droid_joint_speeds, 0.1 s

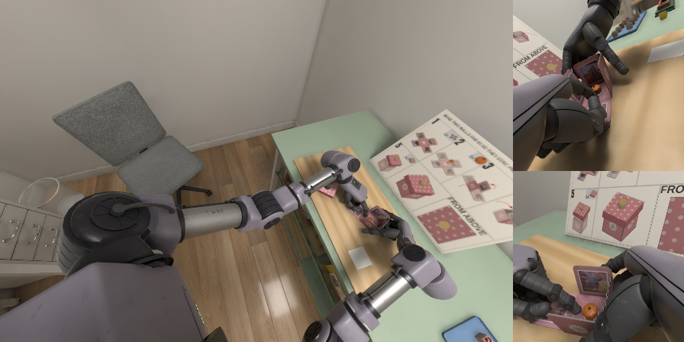R joints 31 -8 79 26 -69 16, 653 -71 31, -3 67 -74, 100 1 -3, 72, tips 14 -13 123, 26 105 125, 5 44 74, -11 40 66, -27 38 59. L joints 45 -9 53 41 -81 -60, 637 23 1, -5 -27 -96, -37 90 -23, 0, tips 32 -78 94, 26 -110 121, 5 -40 64, -11 -37 59, -27 -36 54. Torso joints 404. Base. Camera 198 55 680, 28 41 -87, 82 -57 0

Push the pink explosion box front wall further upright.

[0.01, -0.03, -0.03, -0.03, 0.02, 0.00, 0.26, 0.000, 0.000, 0.000, 0.000, 0.000, 0.000, 0.000, 0.000, 0.000, 0.000, 0.000, 0.000, 0.000, 0.000, 0.000, -0.01, 0.00, 0.01, 0.00, -0.01, 0.00, 1.00, 0.000, 0.000, 0.000, 0.000, 0.003, 0.011, 0.000, 0.000, 0.000, 0.000, 0.000, 0.000, 0.000, 0.000, 0.000, 0.000, 0.000, 0.000, 0.00]
